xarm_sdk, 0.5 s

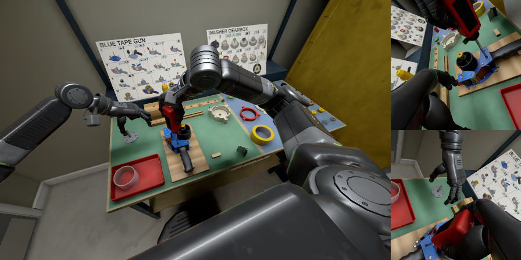R 398 -82 238, -3 2 -100, 82 57 -1, 35, tips 20 21 124, 23 72 125, 3 69 124, -10 43 56, -22 42 51. L 479 59 157, 0 0 -100, -20 98 0, 84, tips 15 3 124, 23 -96 125, 6 -97 125, -10 -40 66, -22 -39 59. Base. Head -22 51. Camera 66 -29 578, 58 -24 -78, -38 -93 0
right.set_servo_cartesian([398.2, -82.0, 237.9, -179.5, -1.9, 125.0])
right.set_gripper_position(306)
right.move_thumb(20.3, 20.6, 124.1)
right.move_index(22.5, 71.7, 125.4)
right.move_middle(2.8, 68.6, 124.4)
right.move_ring(-10.4, 43.3, 55.8)
right.move_little(-21.9, 41.6, 51.3)
left.set_servo_cartesian([479.5, 58.7, 156.7, 179.9, -0.1, -168.5])
left.set_gripper_position(745)
left.move_thumb(15.3, 2.7, 124.0)
left.move_index(23.4, -96.4, 125.2)
left.move_middle(6.2, -96.5, 125.5)
left.move_ring(-10.1, -40.1, 65.9)
left.move_little(-21.6, -39.3, 59.2)
base.move(0.0, 0.0, 0.0)
head.move(-22.2, 50.7)

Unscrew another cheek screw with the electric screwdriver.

right.set_servo_cartesian([396.9, -96.2, 257.2, -179.3, -1.8, 124.9])
right.set_gripper_position(176)
right.move_thumb(20.2, 70.6, 100.2)
right.move_index(20.8, 44.7, 116.2)
right.move_middle(4.7, 45.6, 113.6)
right.move_ring(-10.6, 43.5, 55.5)
right.move_little(-21.4, 41.6, 51.4)
left.set_servo_cartesian([479.8, 59.0, 156.5, 179.9, -0.1, -168.5])
left.set_gripper_position(744)
left.move_middle(6.2, -95.9, 125.5)
left.move_ring(-10.3, -40.4, 65.5)
left.move_little(-21.3, -39.3, 59.2)
base.move(0.0, 0.1, 0.0)
